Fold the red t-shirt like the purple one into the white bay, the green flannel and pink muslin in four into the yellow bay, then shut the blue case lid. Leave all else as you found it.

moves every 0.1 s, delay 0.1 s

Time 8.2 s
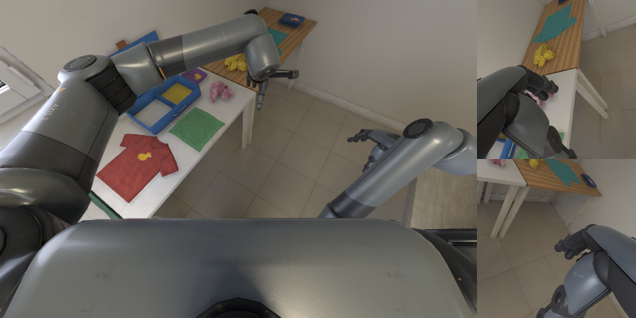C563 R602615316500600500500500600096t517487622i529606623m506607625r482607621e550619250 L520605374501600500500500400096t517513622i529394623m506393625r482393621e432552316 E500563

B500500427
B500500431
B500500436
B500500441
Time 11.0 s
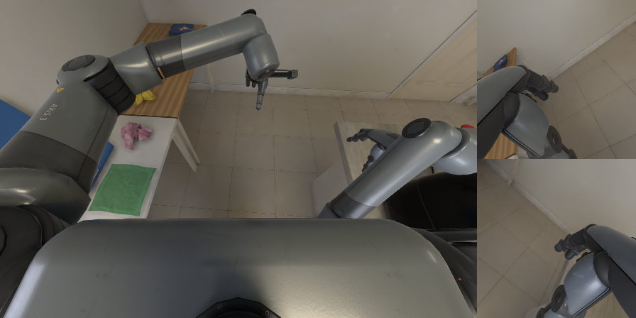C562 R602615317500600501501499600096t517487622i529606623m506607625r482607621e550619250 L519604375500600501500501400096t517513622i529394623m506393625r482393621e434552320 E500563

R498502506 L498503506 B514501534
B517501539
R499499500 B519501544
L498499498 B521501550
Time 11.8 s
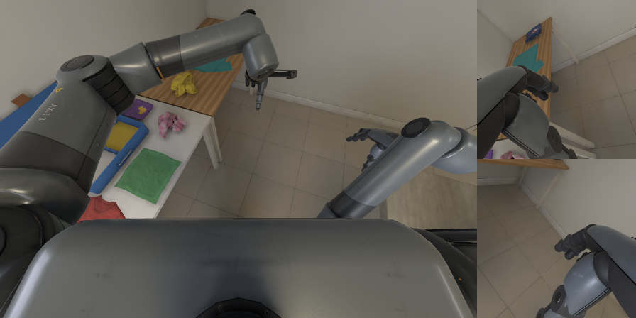C563 R602615317500600500500500600096t517487622i529606623m506607625r482607621e551619246 L518605375500600501500501400096t517513622i529394623m506393625r482393621e436552318 E500563

B531502573
B532503575
R498499500 L498499499 B534503578
B535503579
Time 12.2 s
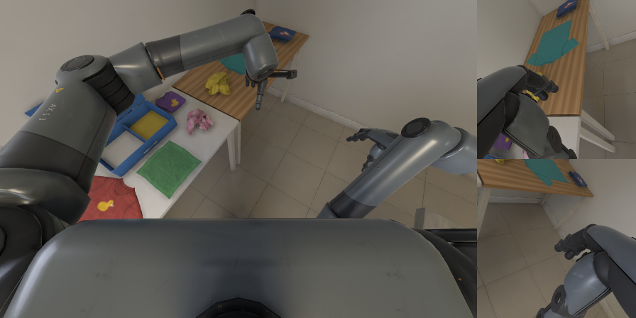C563 R602615317500600500500500600096t517487622i529606623m506607625r482607621e550619246 L518605375500600500500500400096t517513622i529394623m506393625r482393621e436552318 E500563

B535503580
B535503582
B535503581
R499499498 B535503581
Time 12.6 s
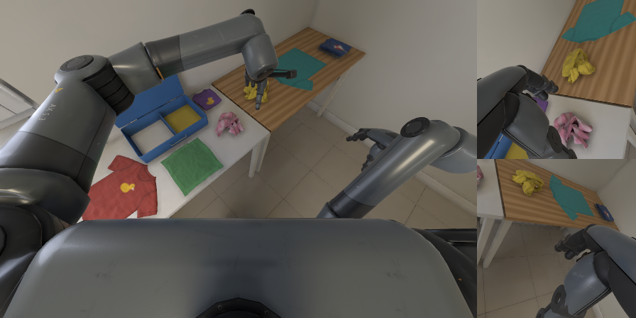C563 R601615317500600500500500600096t517487622i529606623m506607625r482607621e550619245 L518605375500600500500500400096t517513622i529394623m506393625r482393621e436551317 E500563

B534503580
B533503578
B532503576
B531503572
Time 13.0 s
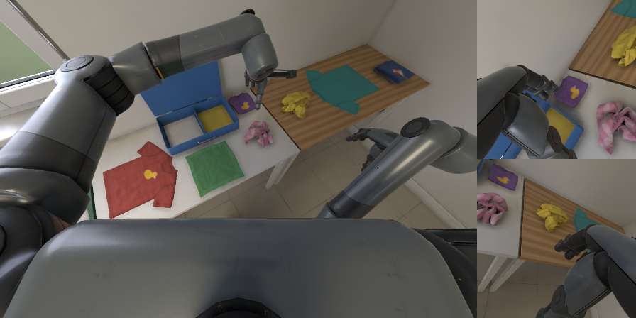C563 R602615317500600500500500600096t517487622i529606623m506607625r482607621e551619245 L518605375501600500500500400096t517513622i529394623m506393625r482393621e436551318 E500563

B530503569
B528503564
B526503560
B524502555
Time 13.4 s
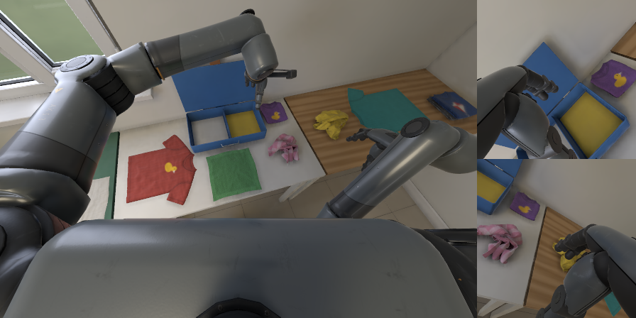C563 R602615317500600500500500600096t517487622i529606623m506607625r482607621e551619246 L518605375501600500500500400096t517513622i529394623m506393625r482393621e436551318 E500563

L501499499 B522502548
R501500498 B520502543
B517502538
B513502531
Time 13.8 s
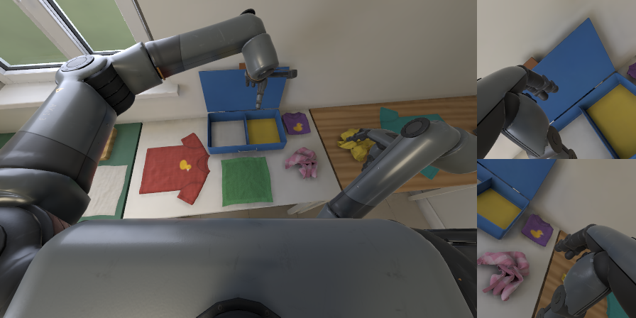C563 R602615317500600500500500600096t517487622i529606623m506607625r482607621e551619247 L519605375501600500500500400096t517513622i529394623m506393625r482393621e435551318 E500563

R500499498 B511502525
L501499498 B508501519
R501499498 B505501512
L502500498 B502501506
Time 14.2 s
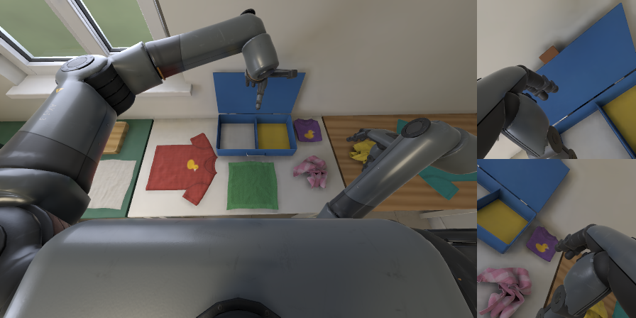C563 R602615317500600500500500600096t517487622i529606623m506607625r482607621e551619248 L519605375501600500500500400096t517513622i529394623m506393625r482393621e434551317 E500563

hold
R501500499 L501499499
hold
hold
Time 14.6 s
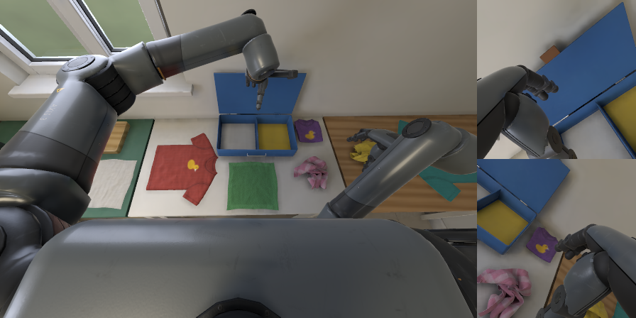C563 R602615317500600500500500600096t517487622i529606623m506607625r482607621e550619249 L519605375501600500500500400096t517513622i529394623m506393625r482393621e434552318 E500563

hold
hold
hold
hold
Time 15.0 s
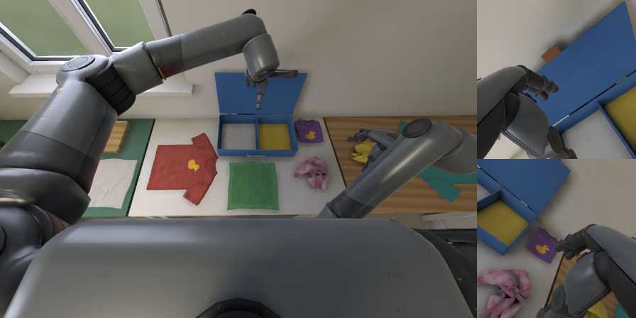C563 R602615317500600500500500600096t517487622i529606623m506607625r482607621e550619249 L519605375501600500500500400096t517513622i529394623m506393625r482393621e434551318 E500563

B500500500
R500502500 L500502500
R500507500e500507500 L500507500e500507500
R500513500e501514501 L500513500e500514500
R500518500e501519501 L500518500e500519500
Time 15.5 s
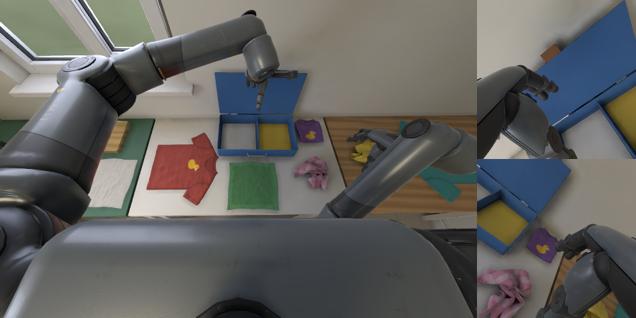C563 R602615317500600500500500600096t517487622i529606623m506607625r482607621e550619249 L519605375501600501500501400096t517513622i529394623m506393625r482393621e434552318 E500563

R500522500e499520499 L500522500e500521500
R500525500e497520497 L500525500e500522500
R500523500e498520498 L500523500e500521500
R499520500e500520499 L499520500e500520500
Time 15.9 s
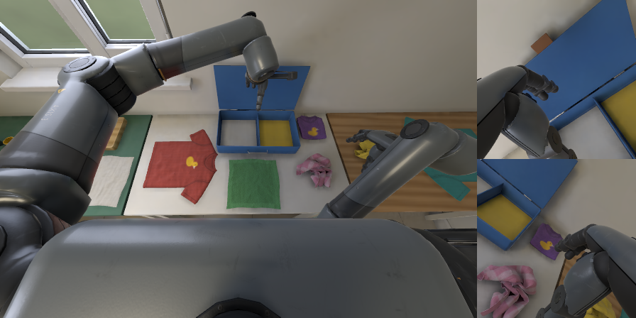C563 R602616317500600500500500600096t517487622i529606623m506607625r482607621e550619248 L519606375501600500500500400096t517513622i529394623m506393625r482393621e434552318 E500563

R499519500e500520500 L500519500e500520500
R500520500e500520500 L500520500e500520500
R500520500e500520500 L500521499e500520500
R500519500e501520501 L500519500e500519500
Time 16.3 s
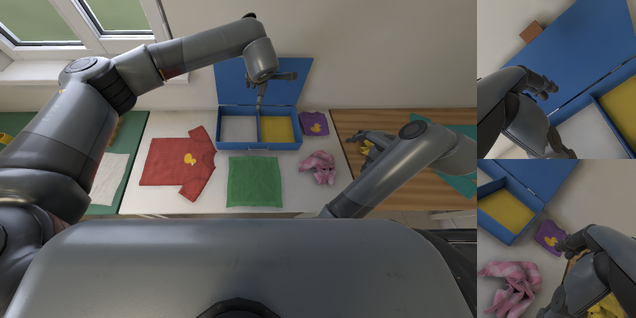C563 R602617317500600500500500600096t517487622i529606623m506607625r482607621e549619248 L519606375501600500500500400096t517513622i529394623m506393625r482393621e434552318 E500563

R500518499e501520501 L500518500e500520500
R500520499e500520500 L500520500e500521500
R500520500e500520500 L500521499e500520500
R500520500e500520500 L499520500e500520500
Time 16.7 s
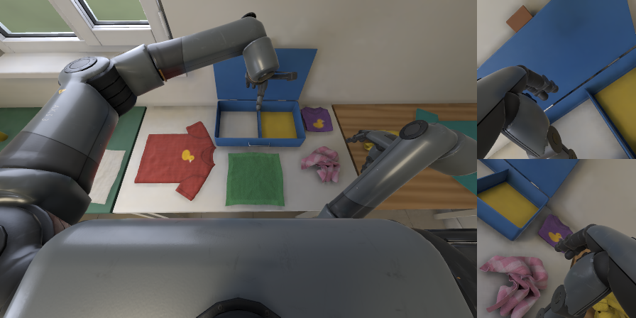C563 R602617317500600500500500600096t517487622i529606623m506607625r482607621e549619248 L519606375501600500500500400096t517513622i529394623m506393625r482393621e434552318 E500563

R500520500e500520500 L500520500e500520500
R500519500e501520501 L500519500e500520500
R500518500e501520502 L500517500e500519500
R500515500e503520503 L500514500e499518500
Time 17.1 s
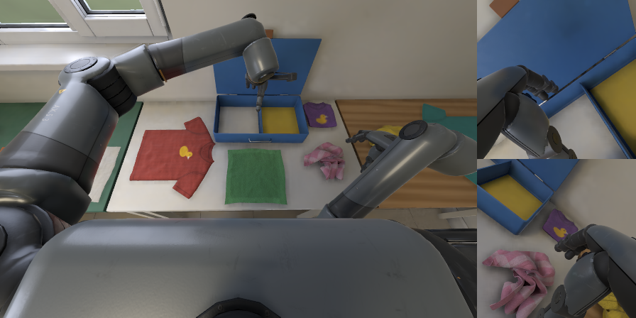C563 R602617317500600500500500600096t517487622i529606623m506607625r482607621e550619248 L519606375501600500500500400096t517513622i529394623m506393625r482393621e434552318 E500563

R500509500e503515503 L500509500e500513500
L500504500
hold
hold
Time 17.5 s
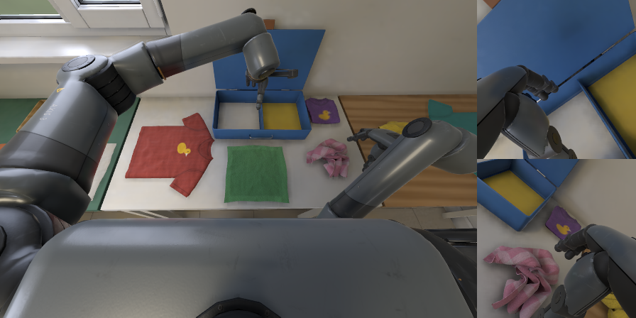C563 R602615317500600500501500600096t517487622i529606623m506607625r482607621e550619249 L519604375501600500500500400096t517513622i529394623m506393625r482393621e434551318 E500563

hold
hold
hold
L501501498499500499500
L504504494497499495500
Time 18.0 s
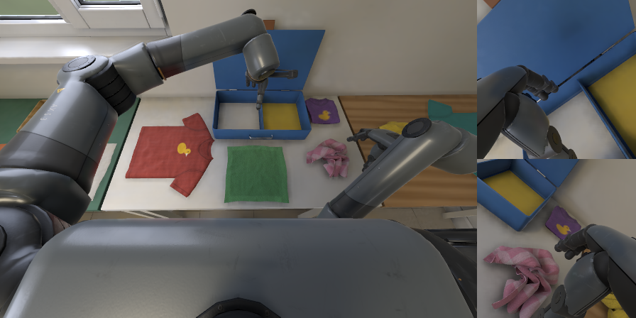C563 R602615317500600500500500600096t517487622i529606623m506607625r482607621e550619249 L519605375501600500500500400096t517513622i529394623m506393625r482393621e434552318 E500563

L508507490494497491500
L511510485491496487500e494512497
L515511481489494482500e492514496
L518510477486492478500e489518494
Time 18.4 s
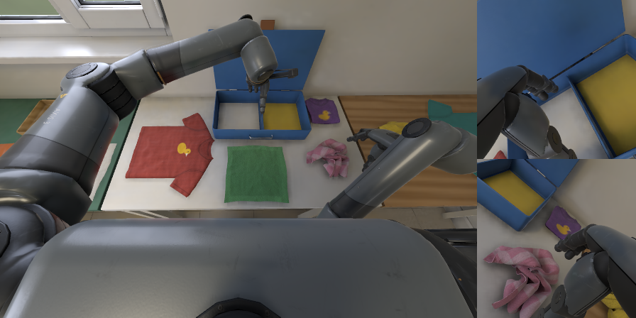C563 R602615317500600500500500600096t517487622i529606623m506607625r482607621e550619249 L523607370513599492503492400096t517513622i529394623m506393625r482393621e433555317 E500563

L520507474482490475500e488523492
L521503472478487471500e488527490
L521497472474484468500e486529487
L519489475471480465500e484532483
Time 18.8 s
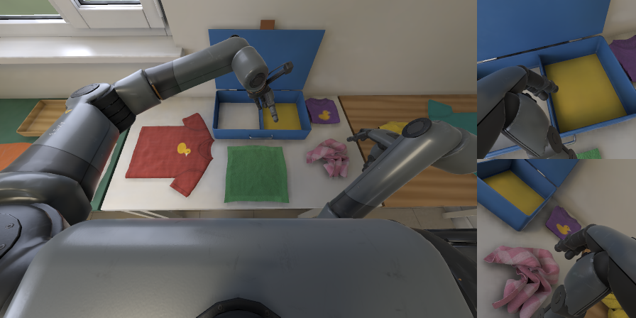C563 R602615317500600500500500600096t517487622i529606623m506607625r482607621e550619249 L533610358551581473510463408096t517513622i529394623m506393625r482393621e428565314 E500563

L515482480467477464500e482534479
L507475488463474462500e482534476
L498470498459471461500e481535471
L486468509456470460500e481535467
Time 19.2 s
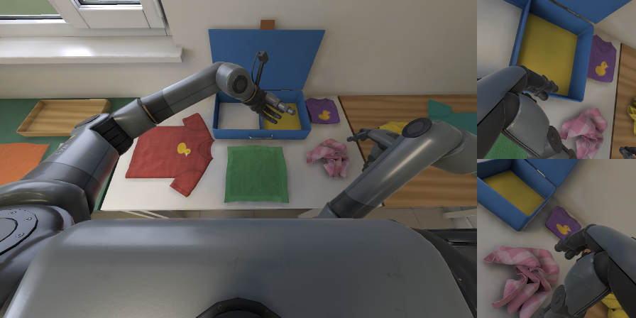C563 R602615317500600500500500600096t517487622i529606623m506607625r482607621e550619249 L541600350592525471503419441096t517513622i529394623m506393625r482393621e420579305 E500563

L472468520453469459500e481534462
L457469528452469457500e482532458
L444471533455469456500e483529455
L431476535459469457500e484526453
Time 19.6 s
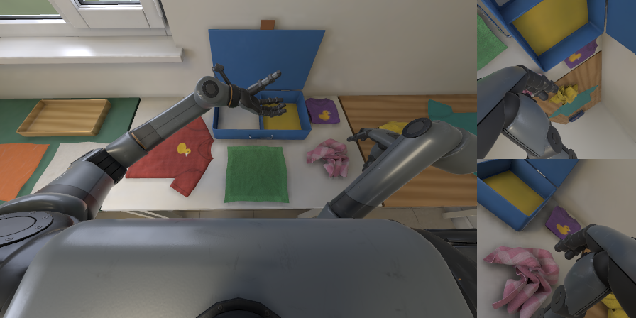C563 R602615317500600500500500600096t517487622i529606623m506607625r482607621e550619249 L529583359589461523460408499096t517513622i529394623m506393625r482393621e412593289 E500563

L422482533464471459500e486521454
L416491529468471462500e488517454
L411502523469471465500e490514454
L408513516469471467500e491511454
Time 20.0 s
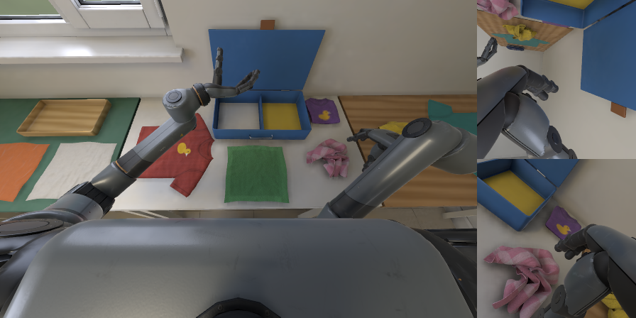C563 R602615317500600500500500600096t517487622i529606623m506607625r482607621e551619249 L494575376535452580412455511096t517513622i529394623m506393625r482393621e405601270 E500563

L407525508469472470500e491506456
L408535499467474471500e490502456
L409542489466475470500e490498457
L413546478465474468500e489494457
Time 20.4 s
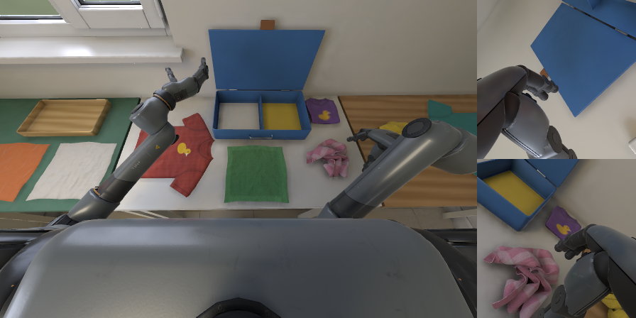C563 R602615317500600500500500600096t517487622i529606623m506607625r482607621e550619249 L452587381483495598401500483096t517513622i529394623m506393625r482393621e399603251 E500563

L418544468466473467500e488489459
L425539460468473466500e488485461
L434533455470473467500
L444525453473473469500e489479468
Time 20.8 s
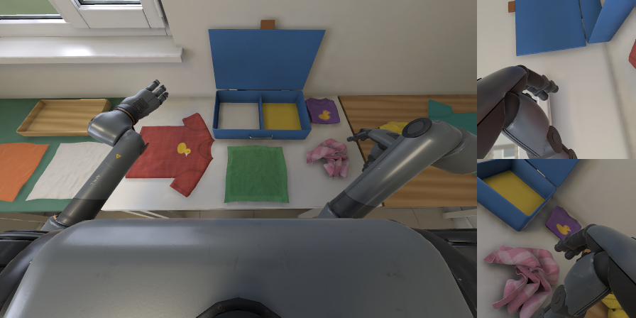C563 R602615317500600500500500600096t517487622i529606623m506607625r482607621e551619249 L415609367462557573424526441096t517513622i529394623m506393625r482393621e393597233 E500563

L455517453476474472500e490478472
L466511456479475475500e491478476
L475507459481478478500e492479480
L482503464484481482500e493480484
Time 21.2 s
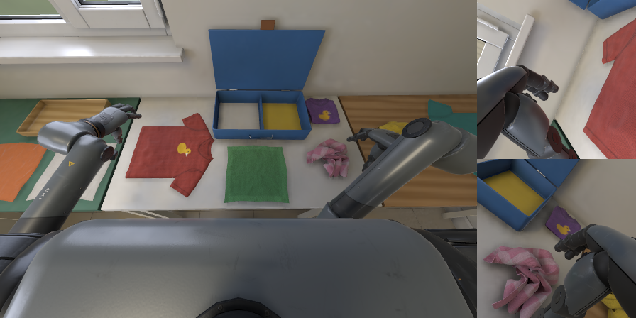C563 R602615317500600500500500600096t517487622i529606623m506607625r482607621e551619249 L395619345476591532465523409096t517513622i529394623m506393625r482393621e389588219 E500563

L487500470486483486500e494482487
L492498475488486489500e495484491
L495498480491489491500e496487493
L497499486493493494500e497491495
